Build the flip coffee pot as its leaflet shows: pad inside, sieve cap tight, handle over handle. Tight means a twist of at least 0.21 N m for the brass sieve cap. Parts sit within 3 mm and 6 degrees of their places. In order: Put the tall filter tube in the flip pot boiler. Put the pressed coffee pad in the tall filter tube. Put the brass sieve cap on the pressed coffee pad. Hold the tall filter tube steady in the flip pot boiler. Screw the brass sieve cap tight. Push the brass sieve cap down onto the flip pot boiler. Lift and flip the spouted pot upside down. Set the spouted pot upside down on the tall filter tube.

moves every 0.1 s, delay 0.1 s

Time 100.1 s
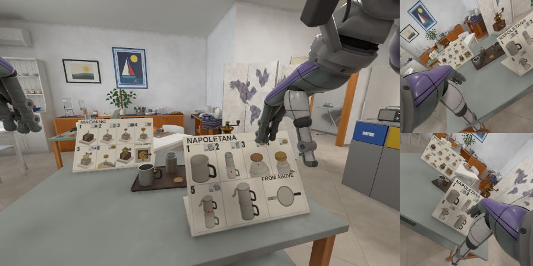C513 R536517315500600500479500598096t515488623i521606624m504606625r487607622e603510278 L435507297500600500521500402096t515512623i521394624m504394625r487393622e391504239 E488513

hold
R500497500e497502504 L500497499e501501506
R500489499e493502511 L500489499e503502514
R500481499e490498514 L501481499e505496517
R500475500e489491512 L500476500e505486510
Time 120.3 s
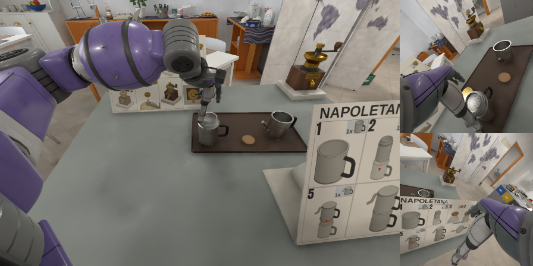C544 R593504265500600500560500580096t515488623i521606624m504606625r487607622e610506199 L509565352500600502451502413072t515512623i515394623m506457575r490460566e421528323 E537543

hold
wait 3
L504495500500494500500t500494501i500507502
L511490499500486500500t500488501i500513502
L525488498500475500500t500486500i500516498
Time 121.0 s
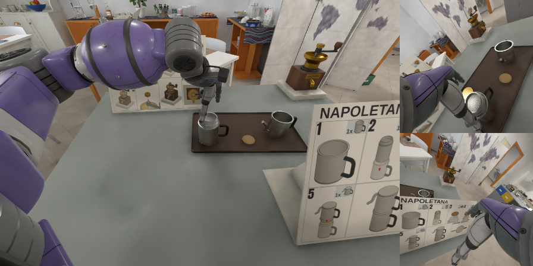C544 R593504265500600500560500580096t515488623i521606624m504606625r487607622e610506199 L510564352500600502455502410066t515508624i515398625m506457574r490460566e422528324 E537543

L539489498500466500500t500488496i500512495
L553494497500460500500t500489489i500511487e590492519
L559499496500459500500t500495493i500505492e594480509
L555506495500458500500t500497495i500504493e588474498
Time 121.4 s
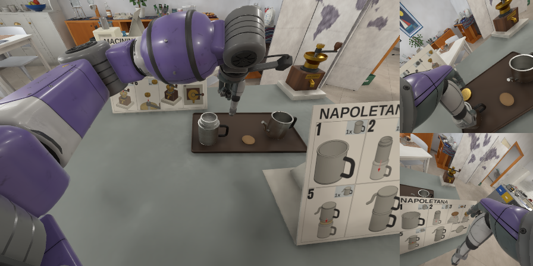C544 R593505265500600500560500580096t515488623i521606624m504606625r487607622e610506199 L530561351500600500510500400038t515491616i515418615m506457574r490460566e458525332 E537543

L548514496500457500500t500497497i501500500e583473488
L532528498501458500500t500494498i501504500m500500499r500500499e567482483
L518542499501458500500t500498496i500500498m501500500r500500501e555494482
L506553500500459500500t500498500i500503499r500499500e541508484
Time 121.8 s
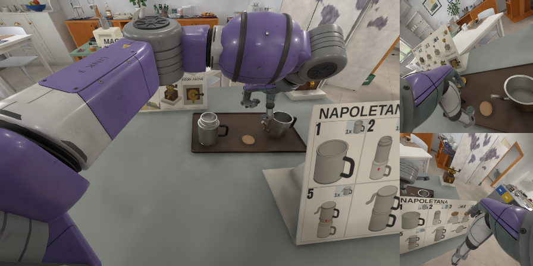C544 R593505265500600500560500580096t515488623i521606624m504606625r487607622e610507200 L544570350499600500559501419034t515487614i516420614m506457574r490460565e481518328 E537543

L502554500500462499500t500494499i500506498m500500497r500499498e537515485
L500540501501471499500t500501498i500499499m499500500r500500501e524514488
L500527500501480499500m500500501r500501501e517515492
L500514500500490500500e508510495
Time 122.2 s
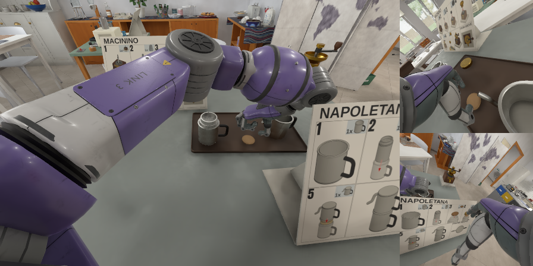C544 R593504265500600500560500580096t515488623i521606624m504606625r487607622e610506199 L545589350500600500591500460032t515486611i516421611m506457574r490460566e498524321 E537543

hold
hold
hold
hold
L500503500
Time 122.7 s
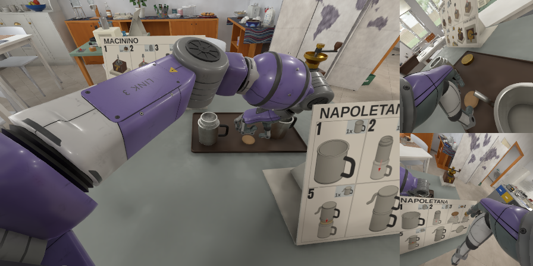C544 R593505265500600500560500580096t515488623i521606624m504606625r487607622e610506199 L545591350500600500593500462035t515487610i515419611m507457574r490460566e499525321 E537543

L500507500
L500511500
L500514500
L500515499
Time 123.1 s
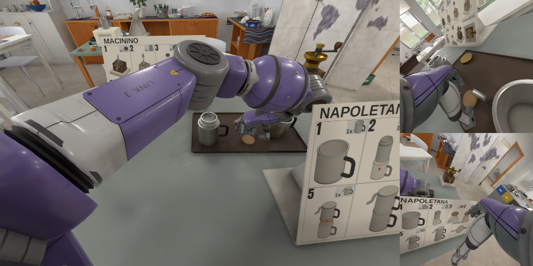C544 R593504265500600500560500580096t515488623i521606624m504606625r487607622e610506199 L545593350500600500592500462035t515487610i515419611m507457574r490460566e499526320 E537543

L500514499
L500510500
L500507500
hold
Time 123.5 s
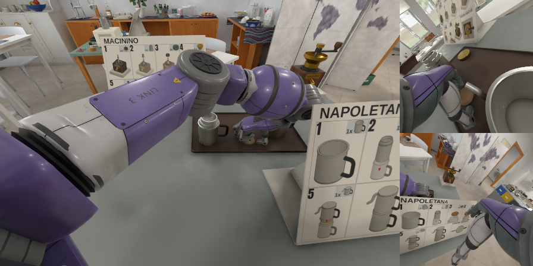C544 R593504265500600500560500580096t515488623i521606624m504606625r487607622e610506200 L545598350500600500593500462035t515487610i515419611m507457574r490460566e500530320 E537543

hold
Lt501497497i501503497
L500503500t501495497i501505497
Lt501494498i501505498
L500500500i500504499
